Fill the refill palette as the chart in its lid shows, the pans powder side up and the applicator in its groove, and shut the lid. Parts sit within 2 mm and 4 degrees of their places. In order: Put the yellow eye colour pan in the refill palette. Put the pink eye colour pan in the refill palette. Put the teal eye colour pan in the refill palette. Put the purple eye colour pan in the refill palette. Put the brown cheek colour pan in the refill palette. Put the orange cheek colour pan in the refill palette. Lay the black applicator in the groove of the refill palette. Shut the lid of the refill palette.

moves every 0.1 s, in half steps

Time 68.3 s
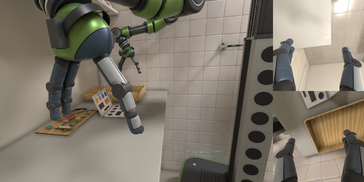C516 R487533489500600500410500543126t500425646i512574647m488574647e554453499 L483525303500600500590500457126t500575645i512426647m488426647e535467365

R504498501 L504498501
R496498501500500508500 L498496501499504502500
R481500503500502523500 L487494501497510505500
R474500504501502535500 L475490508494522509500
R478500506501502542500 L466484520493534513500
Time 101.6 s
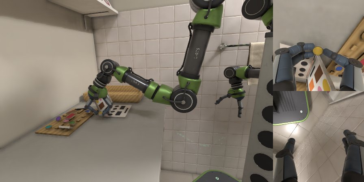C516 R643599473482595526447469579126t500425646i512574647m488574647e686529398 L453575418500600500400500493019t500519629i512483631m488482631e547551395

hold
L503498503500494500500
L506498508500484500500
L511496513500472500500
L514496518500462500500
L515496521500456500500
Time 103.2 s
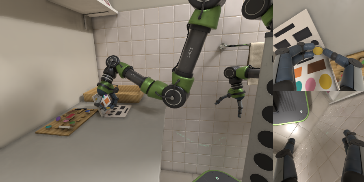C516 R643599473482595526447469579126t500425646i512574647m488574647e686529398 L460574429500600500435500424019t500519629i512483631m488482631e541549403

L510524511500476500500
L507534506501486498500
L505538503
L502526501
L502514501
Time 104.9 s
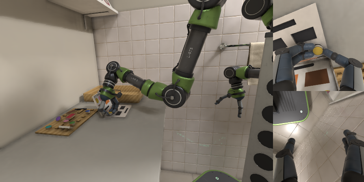C516 R643599473482595526447469579126t500425646i512574647m488574647e686529398 L461582431500600500446500416019t500519629i512483631m488482631e542549403

Li500501500m500501500
Lt500501500i500499500m500499500
Lt500502500i500497500m500497500
Lt500503500
hold
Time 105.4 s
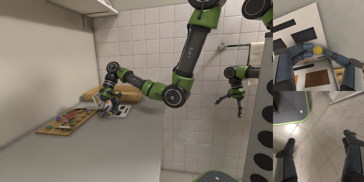C516 R643599473482595526447469579126t500425646i512574647m488574647e686529398 L461582431500600500446500416022t500520629i512481631m488481631e542549403

hold
hold
Lt500501500
hold
Lt500501500
L501500498
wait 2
L502480501
L499462496t500503501i500498500m500498500
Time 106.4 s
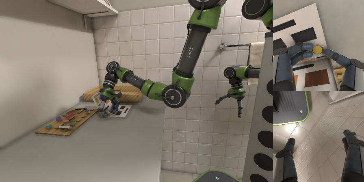C516 R643599473482595526447469579126t500425646i512574647m488574647e686529398 L461581431500600500446500416026t500522629i512480631m488479631e542549403

L491450481501506498500t500502500
L478452457501514496500t500501500
L464466424502526494500
L450482400502536494500
L435494394503542495500
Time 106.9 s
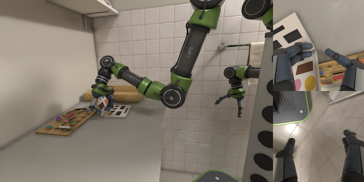C516 R643599473482595526447469579126t500425646i512574647m488574647e686529398 L455574419503600501434503425029t500524629i512478631m488478631e539549401

L424498403503544495500
L413500429503546495500
L404500458504548493500
L393502488506548493500
L387502512506548493500
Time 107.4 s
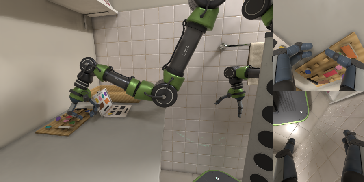C516 R643599473482595526447469579126t500425646i512574647m488574647e686529398 L436574408510600502414509450029t500524629i512478631m488478631e528545398

L384504531507546496500
L387504543507542496500
L406502543507534498500
L430500537504526499500
L458498524
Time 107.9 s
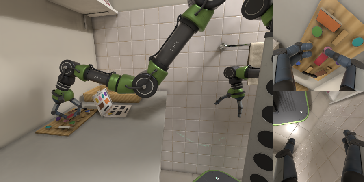C516 R642599473482595526447469579126t500425646i512574647m488574647e686529398 L417575414514599503404514474029t500524629i512478631m488478631e510535401

L482498514
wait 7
L504496501
hold
hold
hold
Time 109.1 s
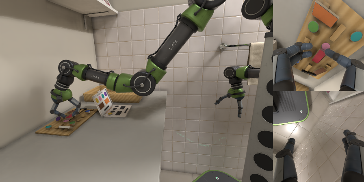C516 R642599473482595526447469579126t500425646i512574647m488574647e686529398 L415575416513599503404514476029t500524629i512478631m488478631e508534402

L504502499
L506508500
L506514500
L504514499
L502514499
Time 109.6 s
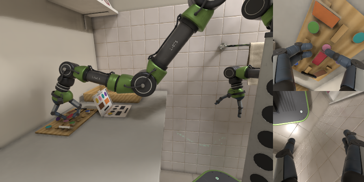C516 R642599473482595526447469579126t500425646i512574647m488574647e686529398 L415578416513599503404514476029t500524629i512478631m488478631e508534401

L502514499
hold
L504504499
L509502498
L515500498
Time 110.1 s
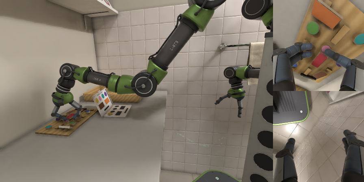C516 R643599473482595526447469579126t500425646i512574647m488574647e686529398 L416579416513599503404513476028t500523629i512478631m488478631e509535401

L519500497t500501501
L519500497
L515500498
Lt500501501
L507490498
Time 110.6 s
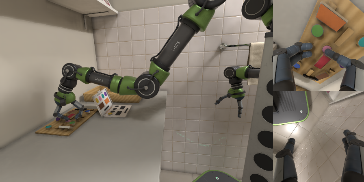C516 R643599473482595526447469579126t500425646i512574647m488574647e686529398 L418579415513599503404513476029t500523629i512478631m488478631e511536401

L502480499
L499474498501502502500t500500501
L492474498501506504500
L488482497498508506500t500499500
L485488496498508508500
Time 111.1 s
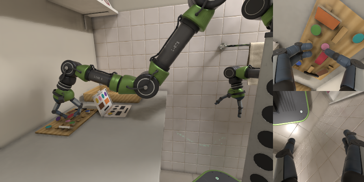C516 R642599473482595526447469579126t500425646i512574647m488574647e686529398 L417575415511599503403511479029t500524630i512478631m488478631e511536401

L485494496498508508500
L485498496500508508500
L486498496500508508500
L488498497498506508500
L492498498498504506500
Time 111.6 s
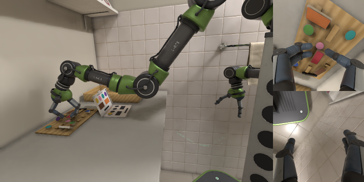C516 R642599473482595526447469579126t500425646i512574647m488574647e686529398 L414575414506600501402507483029t500523630i512478631m488478631e510536400

hold
hold
hold
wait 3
L502508501
L500516500
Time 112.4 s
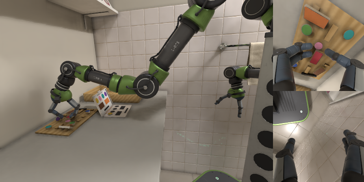C516 R642599473482595526447469579126t500425646i512574647m488574647e686529398 L413575414505600501401505484029t500523630i512478631m488478631e511536400

L500526500
L500528500
L501528498
L502526499
hold
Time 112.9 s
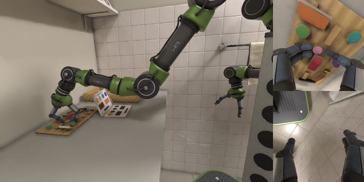C516 R642599473482595526447469579126t500425646i512574647m488574647e686529398 L412582414505600501401505484028t500523630i512478631m488478631e511536400

L502508501
Lt500501500
hold
hold
Lt500496501i500506500m500506500
hold
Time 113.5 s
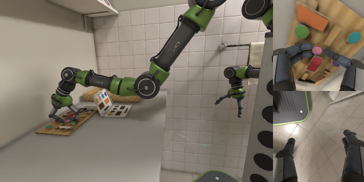C516 R643599473482595526447469579126t500425646i512574647m488574647e686529398 L412582414504600501401504484027t500522628i512479631m488478631e511536400

hold
Lt500496501i500506500m500506500
Lt500500501i500501499m500501499
Lt500499499i500502498m500502498
L504500499t500499499i500501498m500501498
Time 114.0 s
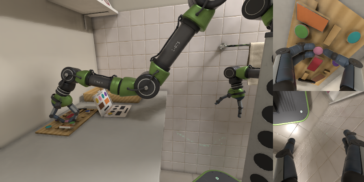C516 R643599473482595526447469579126t500425646i512574647m488574647e686529398 L412582414504600501401504484019t500519629i512483631m488483631e511536400

L504492499m500501499
L504482499i500501500
L502470501
L502464501
L502464501
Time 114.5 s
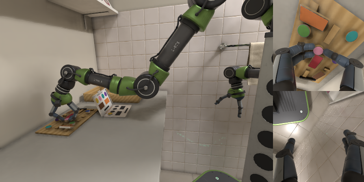C516 R642599473482595526447469579126t500425646i512574647m488574647e686529398 L412579414505600501401505484019t500520629i512483631m488483630e511536400

L502472501
L502480501
hold
hold
hold
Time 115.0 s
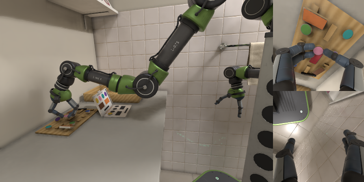C516 R642599473482595526447469579126t500425646i512574647m488574647e686529398 L412575414505600501401505484019t500520629i512483631m488483630e510536400

L502498499
L507498498
L522498494500496500500
L544496489500488500500
L577494483499478502500
L600492481498470501500
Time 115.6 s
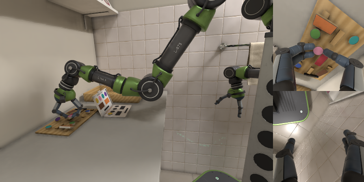C516 R642599473483595526447469579126t500425646i512574647m488574647e686529398 L418575412505600501402505479019t500520629i512483631m488483630e515539400

L622492483498464501500
L629492489498460501500
L631492504498456501500
L627494521498454501500
L614494545498454501500
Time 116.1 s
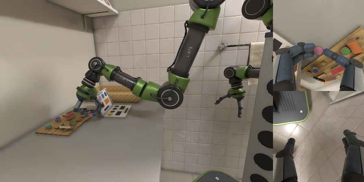C516 R643599473482595526447469579126t500425646i512574647m488574647e686529398 L445574413502600501413502450019t500520629i512483631m488483630e534548398

L601496570498454501500
L583496594498456501500
L568498611499458502500
L553502611499462502500
L543506602499466502500
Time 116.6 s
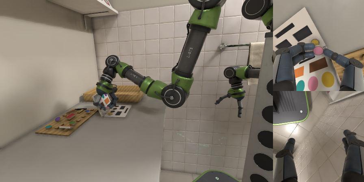C516 R643599473482595526447469579126t500425646i512574647m488574647e686529398 L460574432500600500432500427019t500520629i512483631m488483630e541549403

L532514577500476500500
L522524551500484500500
L513532528
L507534512
L503526505
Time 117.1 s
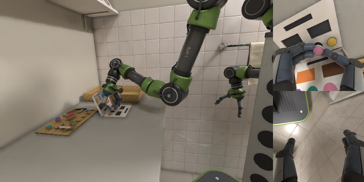C516 R643599473482595526447469579126t500425646i512574647m488574647e686529398 L463579441500600500439500421019t500520629i512483631m488483630e540548407

L502514501
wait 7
L501500498
hold
hold
L500502500
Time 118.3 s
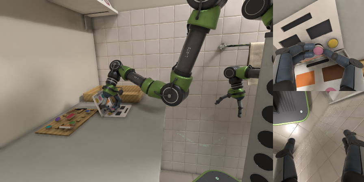C516 R643599473482595526447469579126t500425646i512574647m488574647e686529398 L463580441500600500439500421019t500520629i512483631m488483630e541548407

L500506500500498500500
L502508501
L502508499
hold
Lm500500501
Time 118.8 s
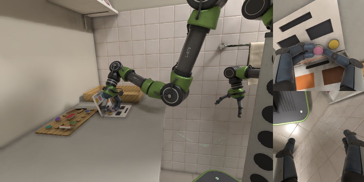C516 R643599473482595526447469579126t500425646i512574647m488574647e686529398 L463582441500600500439500420019t500520629i512483631m488483630e541549407

Lt500499500i500501500m500500501
Lt500501500i500499500m500499500
Lt500503500i500498500m500498499
Li500498500
hold
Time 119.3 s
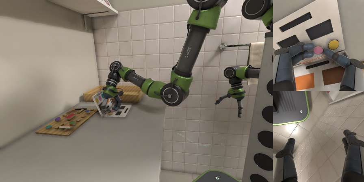C516 R643599473482595526447469579126t500425646i512574647m488574647e686529398 L463582441500600500439500420023t500522629i512482631m488481630e541549407

hold
hold
L500480500
L499460498t500503500i500498499m500498500
L491444481t500501500i500496499m500497500
L482440460500498500500i500496500
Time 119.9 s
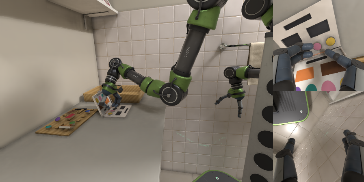C516 R643599473482595526447469579126t500425646i512574647m488574647e686529398 L462577441500600500439500421027t500524629i512480630m488479630e540548407

L465448429500496500500
L451456404500494500500t500500501i500499500
L443462386500492500500
L439466380500490500500
L429470384500490500500
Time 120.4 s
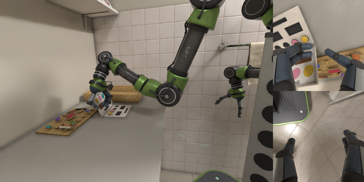C516 R643599473482595526447469579126t500425646i512574647m488574647e686529398 L452568420500600501443501418029t500524630i512478630m488478630e535547404

L417476393499490502500
L401488406498490501500
L388498423498490501500
L377508443498490501500
L370516459499490502500
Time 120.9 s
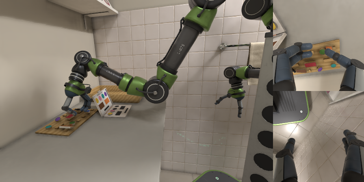C516 R643599473482595526447469579126t500425646i512574647m488574647e686529398 L431567403501600500449500414029t500524630i512477630m488478630e520542400

L367524477499490502500
L366528490499492502500
L370530499499492502500
L377530505499492502500
L399526506
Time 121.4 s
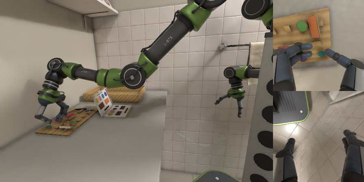C516 R642599473482595526447469579126t500425646i512574647m488574647e686529398 L404573400502600500455500411029t500524630i512477630m488478630e498526401

L424518505501496504500
L458510503
L481504503501498502500
hold
L499498502
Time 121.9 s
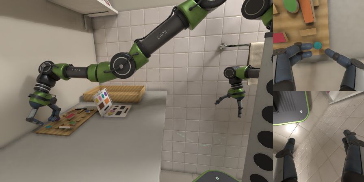C516 R643599473482595526447469579126t500425646i512574647m488574647e686529398 L396575400501600500456500410029t500524630i512477630m488478630e489515402

hold
L502498501499500502500
hold
hold
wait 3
L504496499
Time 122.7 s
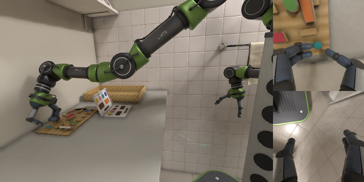C516 R642599473482595526447469579126t500425646i512574647m488574647e686529398 L396576401500600500456500410029t500524630i512477630m488478630e489515403

hold
hold
hold
hold
L502512499
L504526499
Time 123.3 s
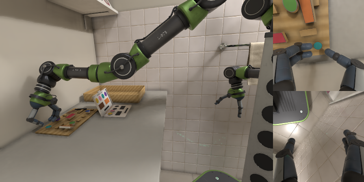C516 R642599473482595526447469579126t500425646i512574647m488574647e686529398 L396576401500600500456500410029t500524630i512477630m488478630e489516402

L504538499
L504538499
L502526499
hold
L502504501
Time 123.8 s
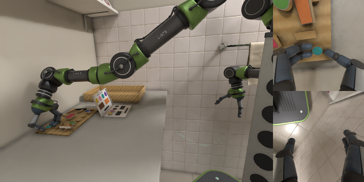C516 R643599473482595526447469579126t500425646i512574647m488574647e686529398 L396582400500600500456500410028t500523629i512477630m488478630e489515402

hold
hold
Lt500497500i500504500m500504500
Lt500496500i500505500m500505500
hold
L504502501t500496501i500505500m500505500
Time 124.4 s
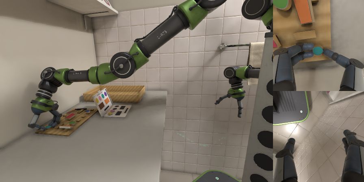C516 R642599473482595526447469579126t500425646i512574647m488574647e686529398 L396582400500600500456499410021t500520629i512481630m488482630e489515403

Lt500496501i500505500m500505500
Lt500501501i500501500m500501500
Lt500499499i500501499m500501499
hold
L504502501t500498499i500502499m500502499
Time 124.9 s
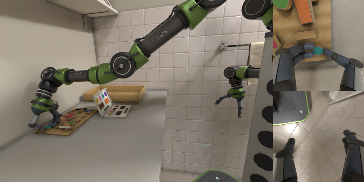C516 R643599473482595526447469579126t500425646i512574647m488574647e686529398 L396582400500600500456499410019t500519628i512483631m488483631e489515403

L504494501t500498500
L504486501
L504474501
L502466499
L502464499
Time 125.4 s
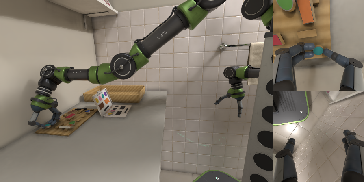C516 R642599473482595526447469579126t500425646i512574647m488574647e686529398 L396579401500600500456500410019t500519629i512483631m488483631e489516403

L504466499
L502476499
hold
hold
hold
hold
